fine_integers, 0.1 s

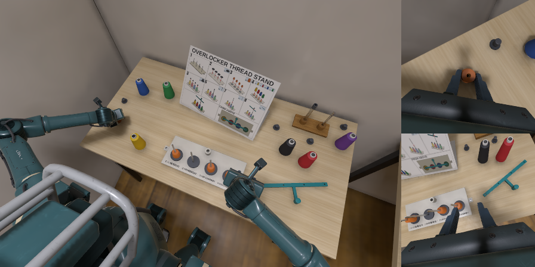R 407 -220 213, 49 0 -87, 0 -100 0, 43. L 449 463 32, 32 39 -87, 77 -64 -1, 31. Base. Camera 181 -207 963, 37 24 -90, 46 -88 -5
40709,-22006,21313,30391,24,7908,4341,44881,46317,3162,-25659,-12025,-6858,3112,0,0,0

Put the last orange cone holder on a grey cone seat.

40704,-22005,21312,30391,23,7906,4341,44921,46101,3712,-25726,-11920,-6875,0,25,2,0
